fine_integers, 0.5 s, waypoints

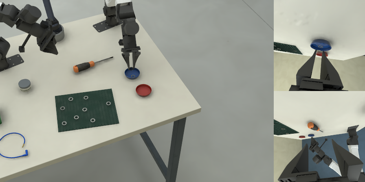R 207 -85 121, 33 72 -61, -93 35 -8, 75. L 422 181 39, 61 -24 -76, 37 93 0, 19. Camera 1582 -594 1398, -55 39 -74, 55 83 2
20708,-8544,12071,-13380,18570,5624,7500,42185,18109,3905,4605,23943,-1712,1930

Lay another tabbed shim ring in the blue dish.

20711,-8547,12072,-13378,18571,5623,7500,42223,18416,2098,4608,23851,-1728,1847
